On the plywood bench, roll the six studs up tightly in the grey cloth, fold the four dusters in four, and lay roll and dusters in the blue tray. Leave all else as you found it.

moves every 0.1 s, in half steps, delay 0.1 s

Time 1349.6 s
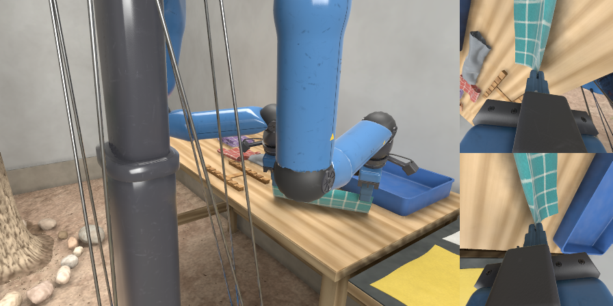C519 R596603458513593534536464586003e534553381 L540604480515593533464536414002e452551471

R492522482 L492522482500500500500
R492522482 L492520482
R492520482502500499500 L492520482502500499500
R492520482 L492520482
R492520482 L492518482
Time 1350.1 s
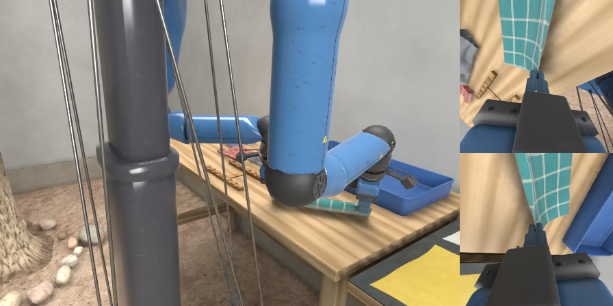C519 R594609453514593535536463585003e530553376 L538609476515593534464537415002e451551474

R493518484502500499500 L493518484502500499500
R493516484 L495516483
R495514483502500499500 L495514483502500499500
R495514483503500497500 L495514483502500499500
R493514484505500498500 L493514484504500498500
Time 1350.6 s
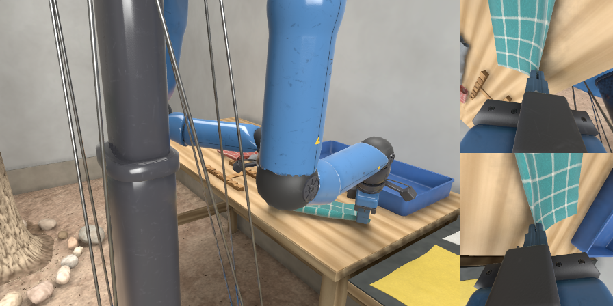C519 R592614448514592536536461585003e526553373 L536614471516592536464539415002e452550476

R494512485505500498500 L494512485505500498500
R494510487504500498500 L494510487
R495508489504500498500 L496508491502500499500
L498504495
hold
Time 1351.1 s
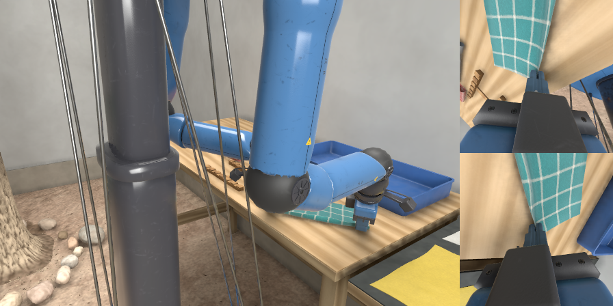C519 R591617444516590540535457583003e521552369 L535617467517590539465543417002e453551478

L500500500
hold
R500500500500500500506 L500500500502500499506
R499500498 L499498498
R498498496500500500514 L498498496500500500514
R498496495 L498498495
R498496495500500500517 L498496495500500500505
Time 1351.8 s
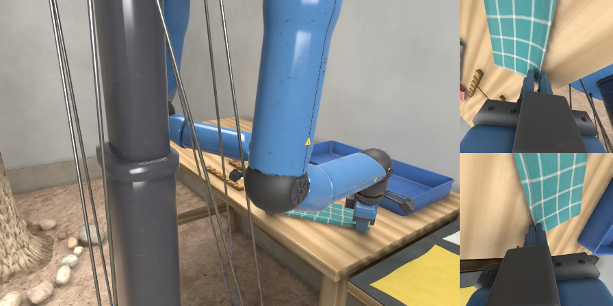C519 R591617444516590540535457583003e521552369 L534617467517590540465543417012e454551478

R497496493 L497496493
R496496491 L497496493
R496496491 L497496493
R495496489 L497496493
R494494487 L498496495
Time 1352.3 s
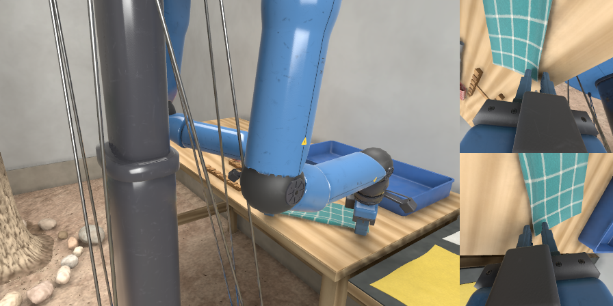C519 R590616442516590540535457583022e519552368 L534616465517590540465543417021e454551479

R494494487
R499496492
hold
hold
hold
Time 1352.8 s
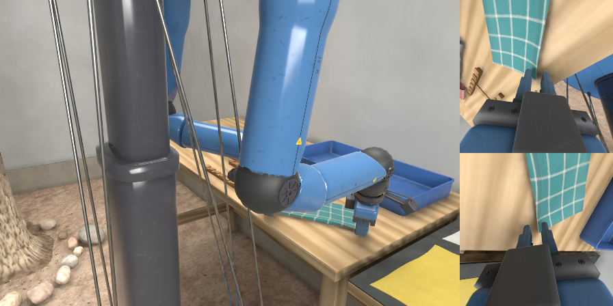C519 R589615439516590540535457583022e517551367 L533616464517590540465543417021e454551479

R498492501498500501500 L500492500498500501500
R498482501495500502503 L500482500495500502504
R501474502493500503500 L499476503493500503500
R501472502493500503506 L502472504493500503506
R503472503491500504500 L503470503491500504500
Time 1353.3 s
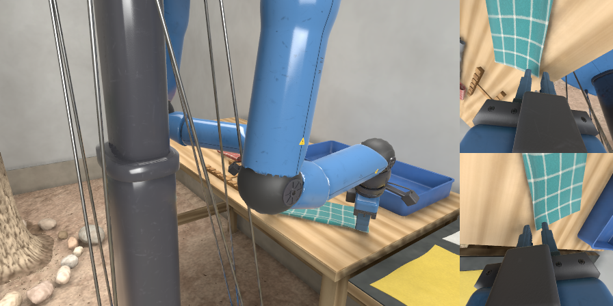C519 R589611439515592537536461585024e518552367 L533612464516592536464539415021e453550479

R503472503491500504500 L503472503491500504508
R503476503491500504500 L502476504491500504500
R503482503491500504503 L503482503493502503500
R501490502493504503500 L506490504493504503500
R500494500493506503500 L512494508493506503504
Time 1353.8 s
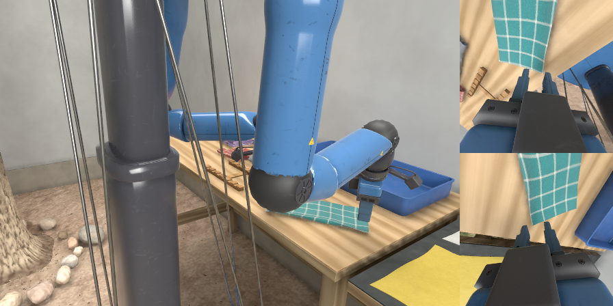C519 R590605440512595529538469587031e523552370 L534606465513595528462531413029e452550477

R498496496493510505500 L520494511495510502500
R498498495495516504504 L526496515495514502500
R497498493495520502500 L532498519495520504500
R494496492493524503500 L539496520495524504503
R490496493495528504500 L544496520495528502500
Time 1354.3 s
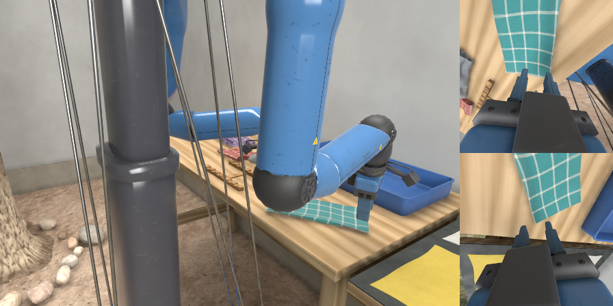C519 R589604439512597521551476583035e524553371 L541605469513597520449524417036e454551473

R489498496495530504500 L548496520495530502500
R489498496495532504500 L551498517495532504500
R490498498496532506504 L553498516495532504500
R491498500496532506500 L554496513495534504500
R490498502495532504500 L553496512497534503503
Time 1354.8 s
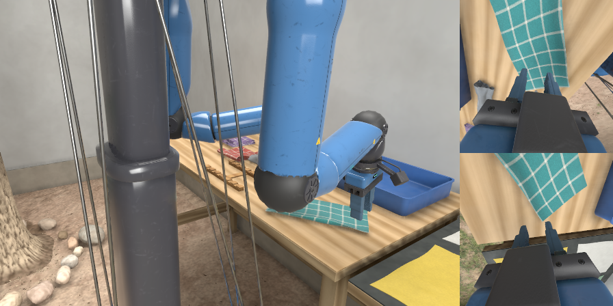C519 R586603438513598513574482564035e525553371 L555604474514598511426518435036e466553469

R492500506497532503500 L550498509497532503500
R492500508498532505500 L548498505497530503500
R494498507498530505500 L543498503497530503500
R496500506498526505500 L540500502498528505500
R499502507496524506500 L538500501498524505500
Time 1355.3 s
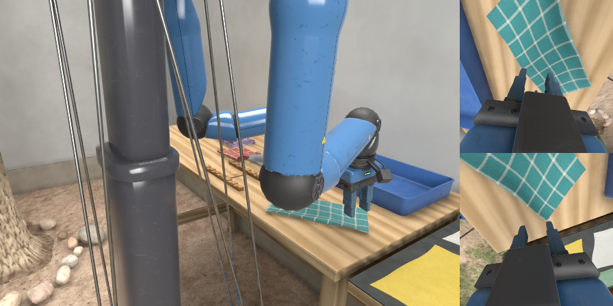C519 R584603439511599507591487540039e528553373 L568604476513599504409513460039e480553469

R501502508498524505500 L537500499498524505500
R503502507499526507500 L538504497498526505500
R503506507499526507500 L540506496498526505500
R503508507499526507500 L539506494499524507500
R505510507499526507500 L539506494499526507500
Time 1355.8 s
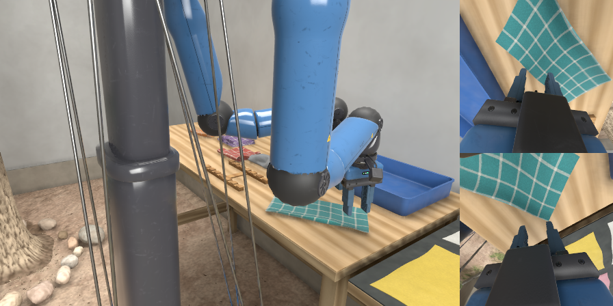C519 R585604441507600503598493517039e531553377 L579605476507600499402507483039e494551470

R508510508501526506500 L538508492500526504500
R508512508500524504500 L537510490500526504500
R510512507500524504500 L535512489501526506500
R510512509501524506500 L533512490501524506500
R510512507501524506500 L533512490500522504500
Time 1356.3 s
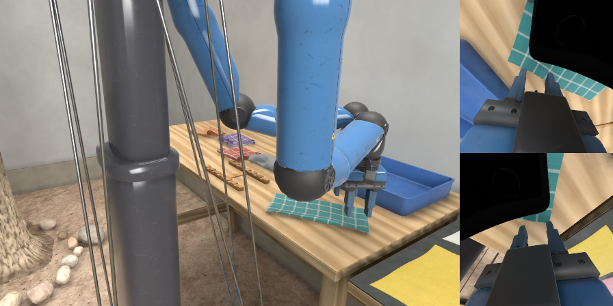C519 R587608443501600502600499492039e534553381 L589608473500600498400501508039e508546470

R510512507501522506500 L530512489500522504500
R510512507500520504500 L526510491502520504500
R511512506502518504500 L525510491502518504500
R511510506502516504500 L522510490502518504500
R509508505502516504500 L520508491501516502500
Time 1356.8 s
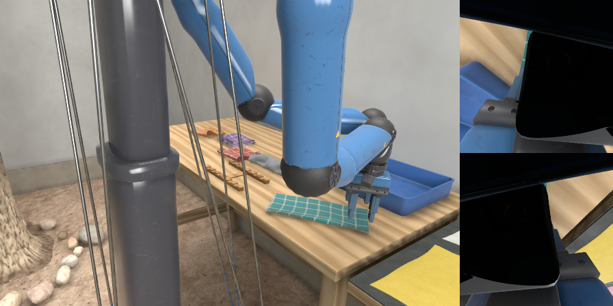C519 R590611445497600503596504473039e538553385 L597611471496600499404496527039e520540469

R506508504501512502500 L515506494501512502500
R505506502501508502500 L511504495501508502500
L505502498
R500500500500502500500 L500500500500502500500
R500500500
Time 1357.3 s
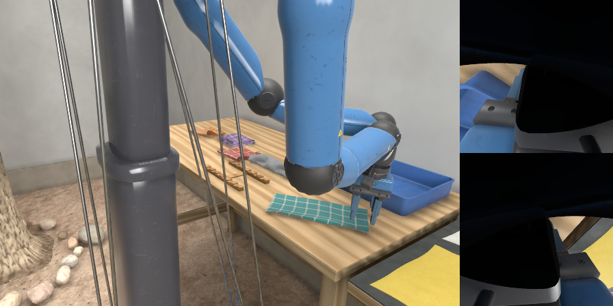C519 R592613446495600504593506465039e539553386 L600613469494600500407494535039e526536469

hold
R500500500 L500500500
R500504500 L502506499
R502510499 L504512498
R502516499 L504516498
R502518499 L504516498
